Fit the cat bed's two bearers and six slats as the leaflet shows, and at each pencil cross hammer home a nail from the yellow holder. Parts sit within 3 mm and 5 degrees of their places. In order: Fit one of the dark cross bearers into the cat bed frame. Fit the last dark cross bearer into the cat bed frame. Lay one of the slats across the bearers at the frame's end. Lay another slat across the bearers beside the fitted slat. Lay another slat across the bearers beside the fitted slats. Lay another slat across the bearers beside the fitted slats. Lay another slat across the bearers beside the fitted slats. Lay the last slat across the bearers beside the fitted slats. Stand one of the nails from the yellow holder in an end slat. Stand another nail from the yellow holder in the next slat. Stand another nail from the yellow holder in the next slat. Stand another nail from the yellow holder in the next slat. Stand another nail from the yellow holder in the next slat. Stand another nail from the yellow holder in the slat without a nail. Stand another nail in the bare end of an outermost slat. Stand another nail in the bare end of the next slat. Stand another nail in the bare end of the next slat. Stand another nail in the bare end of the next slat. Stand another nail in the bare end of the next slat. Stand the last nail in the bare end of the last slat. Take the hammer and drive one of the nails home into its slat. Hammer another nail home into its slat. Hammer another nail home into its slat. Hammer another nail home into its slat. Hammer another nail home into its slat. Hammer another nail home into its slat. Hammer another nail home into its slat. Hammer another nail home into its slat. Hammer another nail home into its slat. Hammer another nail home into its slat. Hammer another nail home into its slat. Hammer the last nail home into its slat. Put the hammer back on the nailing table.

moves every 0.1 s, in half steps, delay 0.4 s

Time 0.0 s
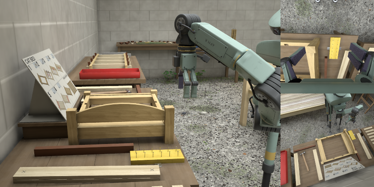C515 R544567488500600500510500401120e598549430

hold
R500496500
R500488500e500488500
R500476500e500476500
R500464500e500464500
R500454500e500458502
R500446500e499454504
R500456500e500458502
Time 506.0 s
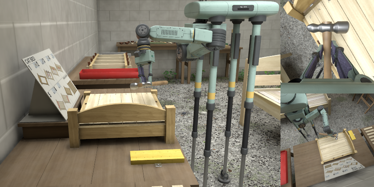C515 R510574564506594466411521540023e596526586

R494532540514464516500e515532496
R496556524509480509500e509536495
R498574510e505538495
R500570502e507536495
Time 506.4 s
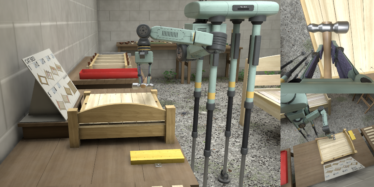C515 R508576575500598481400502509023e597530585

R500552500e505528497
R500536502e502518498
R500528500500500500522e504514499
R500516500e500504500
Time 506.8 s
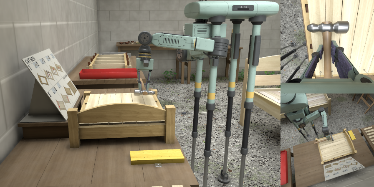C515 R507587580496599487400495493023e599537585

Re502500500
hold
hold
hold
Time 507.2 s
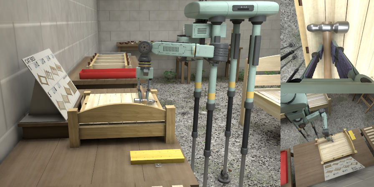C515 R507597580496599487400495493023e600542584

hold
hold
hold
hold
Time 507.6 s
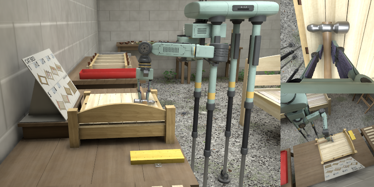C515 R507597580496599487400495493028e600542584

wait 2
R500494510507500497500
R499488520511500494500
R497494520511500492500
R498504514507500493500
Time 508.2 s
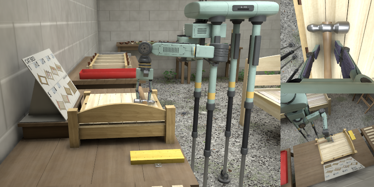C515 R507597580496599487400495493045e600542584

R499508506
hold
R500500500
R500498500502500500460
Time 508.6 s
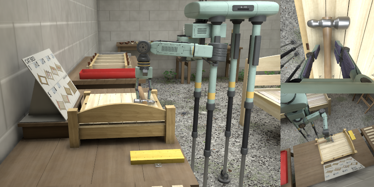C515 R507596583499600493400499493045e597541583

R500500500502500500460
R500500500500500500460
R500500500500500500461
hold
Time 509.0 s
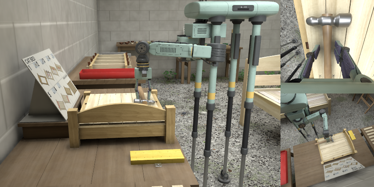C515 R507597584501600494400500493045e596542583

hold
hold
hold
hold
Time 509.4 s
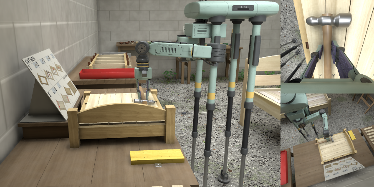C515 R507597584501600495400500493023e596542583

hold
hold
hold
R500484500
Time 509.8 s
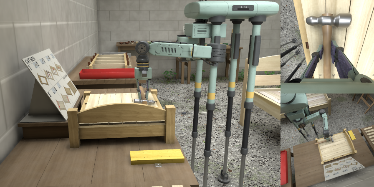C515 R507597584501600495400500493023e597542583

R500466500
R500440500e499466504
R500420500e497456506
R501418492496502499500e493454507
R502430488494506499500e497466506
R503454484490516496500e493472505
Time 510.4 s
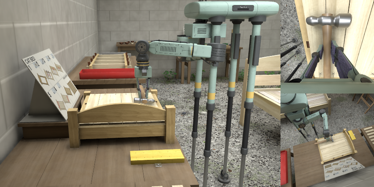C515 R507594584501600496400500493023e596541583

R501472480487526492500e491478503
R501486478485532490500e489480502
R502488474483534491500
R505488470483534491500
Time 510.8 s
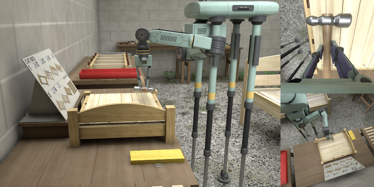C515 R507579583501600494400501494023e596533584

R505490468483534491500
R505490470483534491500
R505490470481534491500e507486505
R505488470481534491500e509486506
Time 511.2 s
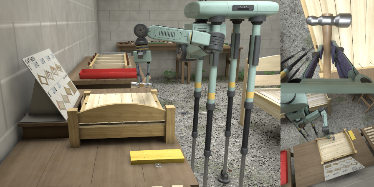C515 R507575578505599484401507515023e594529585

R503490468483534491500e511486506
R503492468483534491500e513490506
R505492466483532489500e513490506
R507492469478528486500e507484507
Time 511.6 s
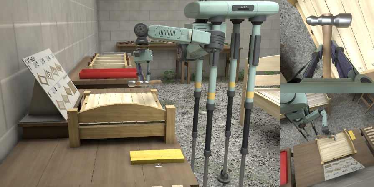C515 R508574572506596472409517538023e594527585

R506492473474522484500e497476508
R504494474471518481500e489472506
R504494474471516481500e487474506
R504494474471516481500e489476506
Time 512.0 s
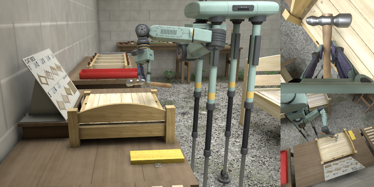C515 R509573565504591460422528556023e597525587

R506494475471518481500e491480507
R506494473471518479500e492502499
R506494473471516479500e493510495
R504496472471516481500
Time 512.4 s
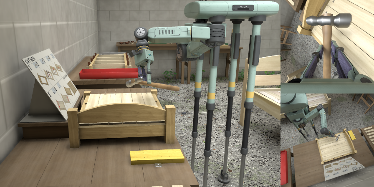C515 R510572559509581442436549559023e595520588

R504494474471516481500
R506494473469516481500e500506498
R504496474471516481500e503516494
R504498474474514484500
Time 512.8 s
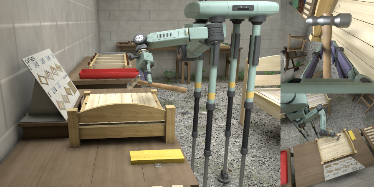C515 R512571553512566426452569554023e593520588

R503496478478514486500
R504494486483510489500
R504496490489506492500
hold
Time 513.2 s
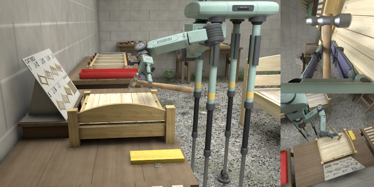C515 R513571548510547412469585542023e593520588

hold
hold
R500498500498500502500
Re507522491
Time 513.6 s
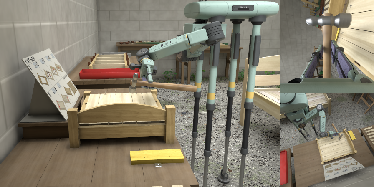C515 R513570544507535407480592533023e593518588

Re512544486
Re517552484
hold
hold
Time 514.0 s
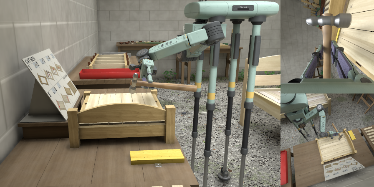C515 R513570544507534406481593532023e593518588

hold
hold
B500497500
B499493500
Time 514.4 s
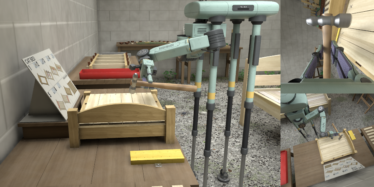C515 R513570544507534406481593532023e595526586

B499488500
B498484500
B498480500
B498476500
B498472500
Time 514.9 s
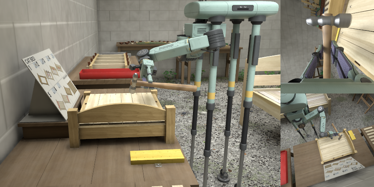C515 R513570545507534406481593532023e595526587

B497468500
B497466500
B497463500
B496460500
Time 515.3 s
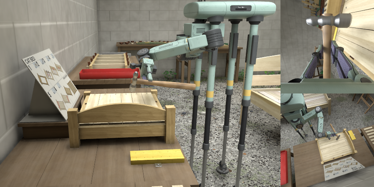C515 R513570554507534406481593532023e595526595

B496458500
B496457500
R500498500500500502500 B496455500
B496453500
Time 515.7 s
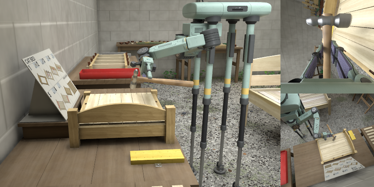C515 R514570569507534406481593532023e595526609

B496453500
B496454500
B496454500
B496455500
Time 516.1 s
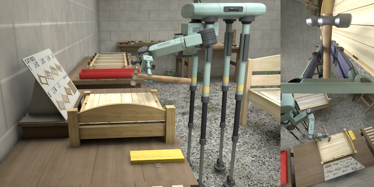C515 R514570587507534406480593532023e596526627

B496456500
B496457500
B496459500
B496461500
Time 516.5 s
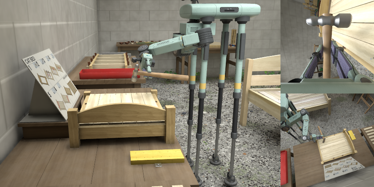C515 R514570606507534406480593532023e596526646

B497465500
B497468500
B497470500
B497474500
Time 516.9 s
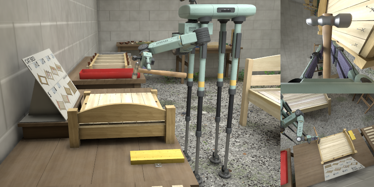C515 R514570624507534406480593532023e596526664

B498477500
B499482500
B499486500
B499491500
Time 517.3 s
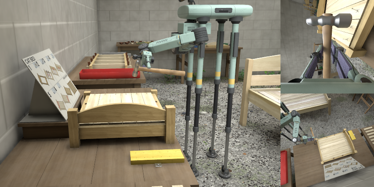C515 R515570637507534406480593532023e596526678

B499495500
hold
hold
hold
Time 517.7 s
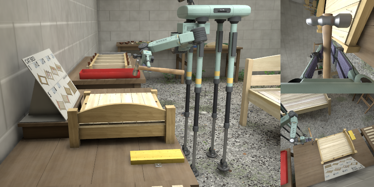C515 R515570644507534406480593532023e597526686

R508502487494500497500
R519506471489502494500
R533514448483502489500
R544518430478502486500
R547520420474504484500
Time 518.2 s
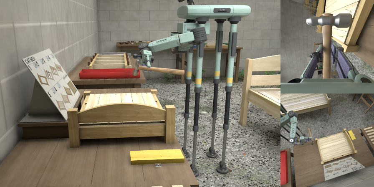C515 R515570645507534406480592532023e597526687

R546520424474504484500
R538516439478502486500
R525512459485502490500
R511504480
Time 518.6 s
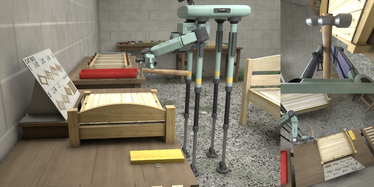C515 R521573635508523403488597522023e600525688

hold
hold
hold
hold
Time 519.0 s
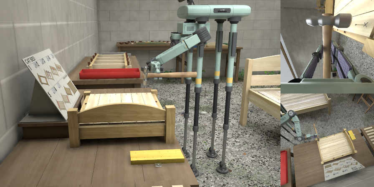C515 R528577623507508401498600508023e602526688

hold
R474418488498500502500e496466510
R457372479e502466511
R496498497e513532494
R547662520e526608478
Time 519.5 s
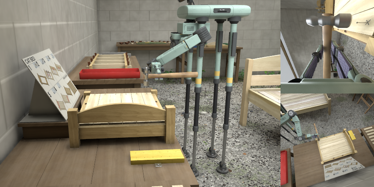C515 R529577622507508401499600508023e602526688

R519566505
R462368484
R473404494e484430514
R526588516e497530491
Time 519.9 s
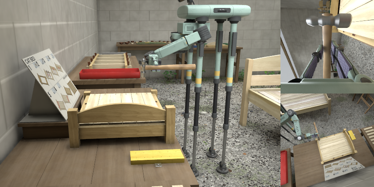C515 R527572620508508401498600508023e602524689

R548672516497502506500e515590480
R498490486495502534500e520526499
R459344467497500546500
R488460496500498498500
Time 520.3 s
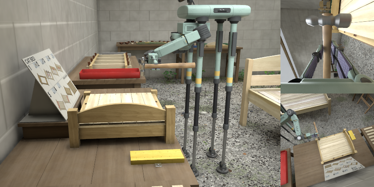C515 R526568620508508401498600508022e602523689

R531634535505500454500
R507534505499502492500
R468366471495500542500e516468513
R495464495501498508500e506490503
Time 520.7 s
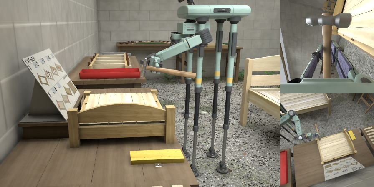C515 R525564617506506400479598504022e605529689

R535634534505500458500e490540486
R505540505499502492500
R468370471495500542500
R496468497503498507500
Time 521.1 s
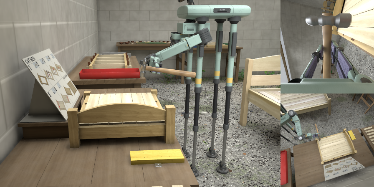C515 R525564617506506400479598504022e604528689

R535636534505500458500
R505538505497502491500
R468372471495500542500e516470513
R495462495503500509500e507490505
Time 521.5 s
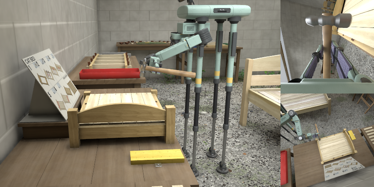C515 R525564617506505400479598504022e604528688

R535632532506500460500e490542486
R505538505497502491500e501514496
R468372473495500542500
R496468497501498508500
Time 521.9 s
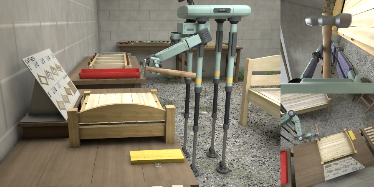C515 R525565617506506400479598504022e604528688

R535632532504500460500
R505540505499502492500
R466368470495500542500
R496464497503498507500e503486505
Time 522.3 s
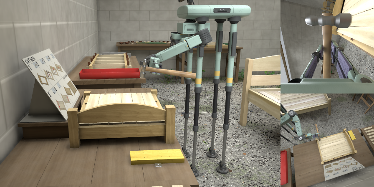C515 R525565617506505400479598504022e604529688

R535636534507500459500e488542486
R507542505499502492500e503516496
R466368470495500542500e514468512
R498470498501498506500
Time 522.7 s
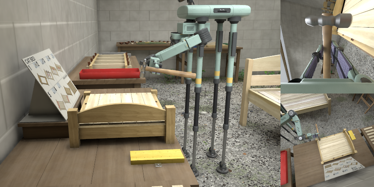C515 R525565617506505400479598504022e604528688

R535632532504500460500
R505538505499502492500
R464354470495500544500
R483392495501500518500
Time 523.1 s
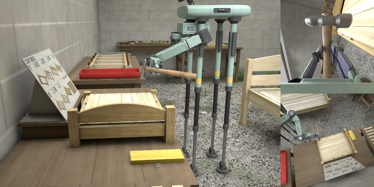C515 R525565617506506400480598504022e604528688

R521546536505502466500e498496502
R525604536503502458500
R512562516
R504522503
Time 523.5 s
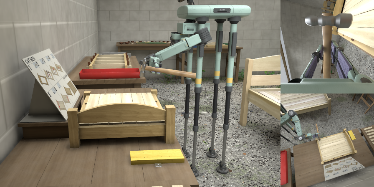C515 R524563617506505400478598504022e603527689

hold
hold
hold
hold
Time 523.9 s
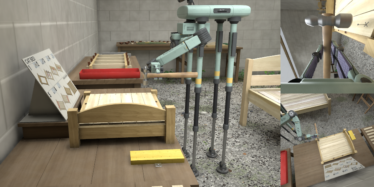C515 R528577623506506400499600506022e602528688

hold
R479420476497492532500
R468376460496484552500
R499502492499486508500
R539662533505496454500
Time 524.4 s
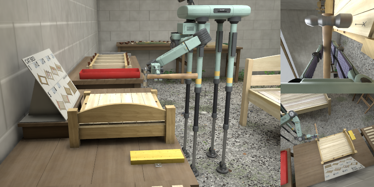C515 R528578623506507400499600507022e602529688

R513556510498502486500e501522494
R468370473495500542500
R491446491502498512500
R534624530504500460500
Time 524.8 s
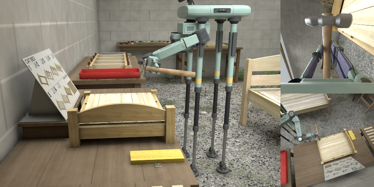C515 R527575620514508401489599507022e600528687

R513560510498502486500
R466370472493500541500
R489444492502500514500
R533628532506502460500e488542488
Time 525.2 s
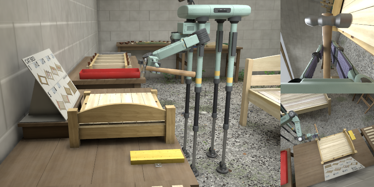C515 R527574620514509401489599507022e600529687

R511560510500502486500e501526494
R466372472493500541500e512466512
R491444491502498514500e505476507
R536628530506500460500e486540488
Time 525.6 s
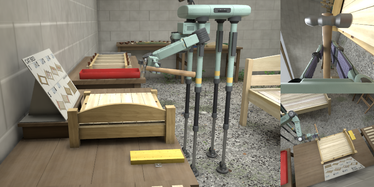C515 R527574620514508401489599507022e599528687

R513562510501502484500
R464370472493500541500
R491446493502498512500
R534626530504500460500
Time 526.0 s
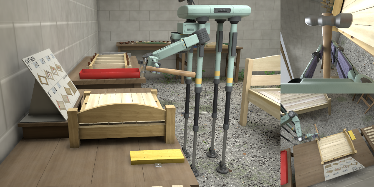C515 R527575620514509401488599507022e600528687

R511558510498502486500e497518495
R466370472493500541500e516466513
R493452493504500513500e513486506
R536628530506502460500
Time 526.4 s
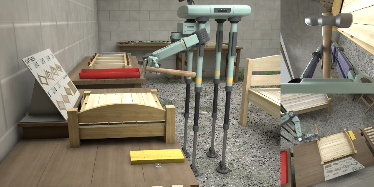C515 R527575620514509401489599507022e599528687

R513566510501502484500
R466372472493500541500
R489446492502498514500
R533628532504500460500
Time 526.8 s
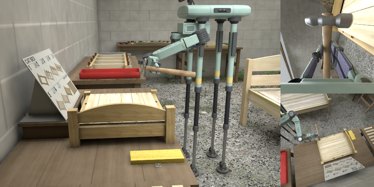C515 R527575620514509401489599507022e600529687

R513564510499502484500e497524493
R468374473493500541500
R491444491502498514500
R535634532507500459500
